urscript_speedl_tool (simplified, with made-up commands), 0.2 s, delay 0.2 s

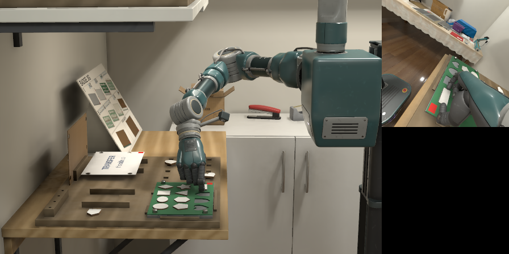R 27 546 1618, 16 99 0, -3 0 -100, 22, tips 16 21 107, 17 71 108, 7 45 62, -10 43 56, -22 42 51. Base. Camera 571, 0 23 97, 100 1 0

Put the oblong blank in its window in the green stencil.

speedl(in_tool([0.000, 0.000, 0.000, 0.00, 0.00, 0.00]), a=5)
rq_move(204)
set_thumb([-0.005, -0.031, 0.008])
set_index([-0.005, 0.028, 0.011])
set_middle([0.000, 0.000, 0.000])
set_ring([0.000, 0.000, 0.000])
set_little([0.000, 0.000, 0.000])
set_base([0.000, 0.000, 0.00])
